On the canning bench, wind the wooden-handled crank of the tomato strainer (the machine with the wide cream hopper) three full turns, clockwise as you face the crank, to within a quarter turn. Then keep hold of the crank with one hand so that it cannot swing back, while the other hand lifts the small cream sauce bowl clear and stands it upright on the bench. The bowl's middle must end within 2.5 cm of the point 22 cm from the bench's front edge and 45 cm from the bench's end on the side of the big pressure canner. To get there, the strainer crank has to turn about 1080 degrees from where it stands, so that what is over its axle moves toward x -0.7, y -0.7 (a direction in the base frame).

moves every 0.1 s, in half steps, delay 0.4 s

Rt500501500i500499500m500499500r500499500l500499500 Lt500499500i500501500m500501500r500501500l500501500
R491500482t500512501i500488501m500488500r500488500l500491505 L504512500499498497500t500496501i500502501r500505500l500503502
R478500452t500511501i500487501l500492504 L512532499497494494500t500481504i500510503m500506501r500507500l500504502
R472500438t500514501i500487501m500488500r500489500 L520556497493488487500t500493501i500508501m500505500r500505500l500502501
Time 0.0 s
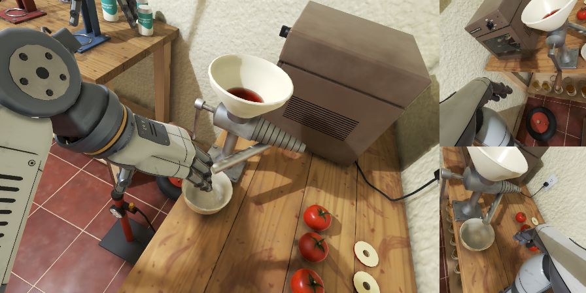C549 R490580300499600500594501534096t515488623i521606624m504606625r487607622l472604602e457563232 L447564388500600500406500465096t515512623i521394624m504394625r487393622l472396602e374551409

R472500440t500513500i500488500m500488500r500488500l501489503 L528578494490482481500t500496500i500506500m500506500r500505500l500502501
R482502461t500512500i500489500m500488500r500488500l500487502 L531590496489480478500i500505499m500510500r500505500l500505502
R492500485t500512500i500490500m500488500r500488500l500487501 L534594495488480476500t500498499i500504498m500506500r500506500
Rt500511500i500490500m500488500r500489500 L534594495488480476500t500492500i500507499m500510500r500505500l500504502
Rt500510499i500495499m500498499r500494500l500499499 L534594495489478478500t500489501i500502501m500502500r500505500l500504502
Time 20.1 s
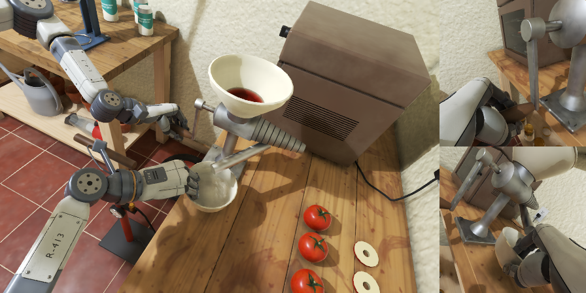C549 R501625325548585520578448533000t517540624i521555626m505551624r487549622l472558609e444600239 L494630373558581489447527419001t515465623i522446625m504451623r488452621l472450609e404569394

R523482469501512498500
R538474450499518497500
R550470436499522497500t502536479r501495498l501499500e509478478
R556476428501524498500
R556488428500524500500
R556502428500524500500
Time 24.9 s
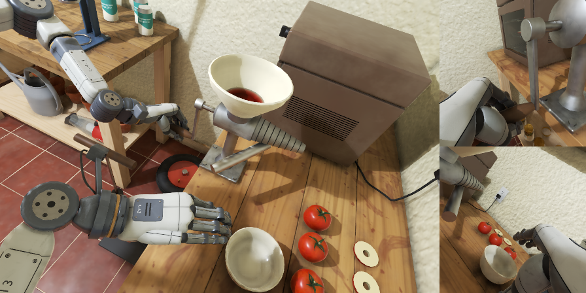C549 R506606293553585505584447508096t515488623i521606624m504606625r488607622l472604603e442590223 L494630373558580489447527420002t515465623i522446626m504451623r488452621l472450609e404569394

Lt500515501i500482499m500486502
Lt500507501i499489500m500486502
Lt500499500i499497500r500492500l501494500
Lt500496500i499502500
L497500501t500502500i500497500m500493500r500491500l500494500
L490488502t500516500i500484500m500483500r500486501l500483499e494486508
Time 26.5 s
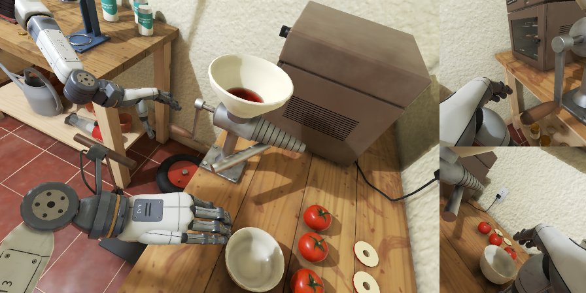C549 R506606293553585505584447508096t515488623i521606624m504606625r488607622l472604603e442590223 L479623379558581489447527420096t515512623i521395624m504394625r487394622l472396602e390564404

hold
hold
hold
hold
hold
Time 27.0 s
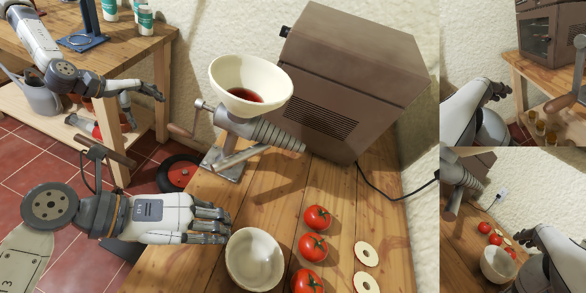C549 R506606293553585505584447508096t515488623i521606624m504606625r488607622l472604603e442590223 L468622383558581489447527420096t515512623i521394624m504393625r487393622l472396602e380562408

hold
hold
hold
hold
hold
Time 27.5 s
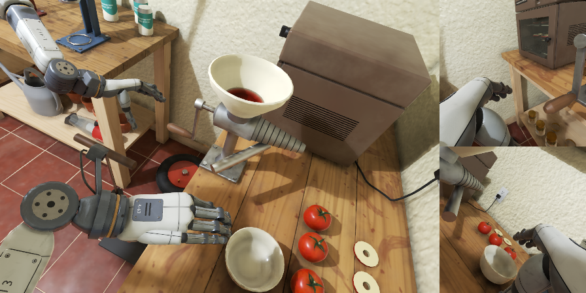C549 R506606293553585505584447508096t515488623i521606624m504606625r488607622l472604603e442590223 L468622383558581489447527420096t515512623i521394624m504393625r487393622l472396602e380562408

hold
hold
hold
hold
hold
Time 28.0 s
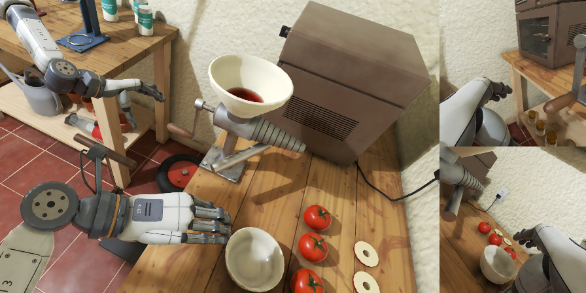C549 R506606293553585505584447508096t515488623i521606624m504606625r488607622l472604603e442590223 L468622383558581489447527420096t515512623i521394624m504393625r487393622l472396602e380562408

done
